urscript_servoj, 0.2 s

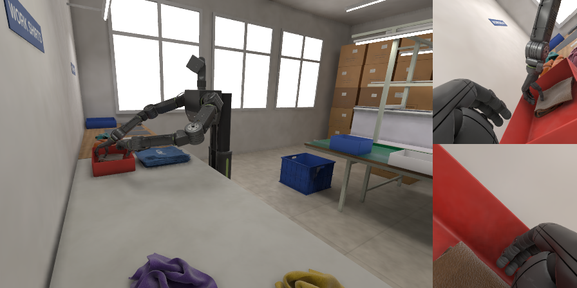R joints 71 31 -109 47 40 -16 68, 712 -282 45, 22 0 -97, 97 0 22, 27, tips 12 19 104, 18 59 105, 3 59 105, -10 59 102, -23 61 92. L joints 51 40 -63 76 134 -39 -81, 589 89 162, 20 -55 -81, -28 76 -58, 40, tips 13 -13 104, 18 -66 105, 3 -66 105, -11 -66 102, -23 -68 92. Torso joints 792. Base. Camera 711 1370 514, -48 -84 -24, -87 49 3
servoj([1.2357, 0.5326, -1.9088, 0.8266, 0.6984, -0.2730, 1.1858]) # right
rq_move(170) # right
set_thumb([0.012, 0.019, 0.104]) # right
set_index([0.018, 0.059, 0.105]) # right
set_middle([0.003, 0.059, 0.105]) # right
set_ring([-0.010, 0.059, 0.102]) # right
set_little([-0.023, 0.061, 0.092]) # right
servoj([0.8901, 0.6969, -1.1080, 1.3208, 2.3431, -0.6826, -1.4144]) # left
rq_move(129) # left
set_thumb([0.013, -0.013, 0.104]) # left
set_index([0.018, -0.066, 0.105]) # left
set_middle([0.003, -0.066, 0.105]) # left
set_ring([-0.011, -0.066, 0.102]) # left
set_little([-0.023, -0.068, 0.092]) # left
set_torso([0.792])
set_base([0.000, 0.000, 0.0000])

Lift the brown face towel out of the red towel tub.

servoj([1.1930, 0.6399, -1.7347, 1.0046, 0.4106, -0.3620, 1.3186]) # right
rq_move(204) # right
set_thumb([0.013, 0.029, 0.102]) # right
set_index([0.018, 0.053, 0.104]) # right
set_middle([0.003, 0.055, 0.105]) # right
set_ring([-0.010, 0.053, 0.102]) # right
set_little([-0.023, 0.055, 0.092]) # right
servoj([0.8901, 0.6974, -1.1083, 1.3218, 2.3426, -0.6817, -1.4139]) # left
rq_move(128) # left
